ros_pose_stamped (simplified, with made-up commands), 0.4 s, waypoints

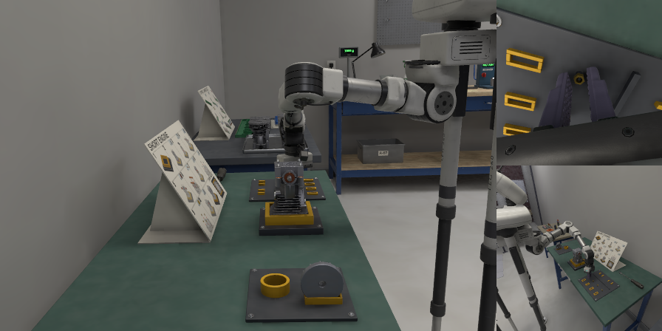R 587 -226 847, 1 -1 -100, 87 49 0, 18. Base. Camera 666 1247 1290, 5 -97 -23, -100 -4 -4
pose: {position: {x: 0.5869, y: -0.2265, z: 0.8473}, orientation: {x: 0.504, y: 0.864, z: -0.002, w: 0.006}}
gripper: {position: 0.0182}
base: {forward: 0.0000, left: 0.0000, turn_left: 0.000}

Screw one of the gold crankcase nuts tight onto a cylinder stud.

pose: {position: {x: 0.5867, y: -0.2264, z: 0.8473}, orientation: {x: 0.504, y: 0.864, z: -0.002, w: 0.006}}
gripper: {position: 0.0163}
base: {forward: 0.0000, left: -0.0001, turn_left: 0.000}
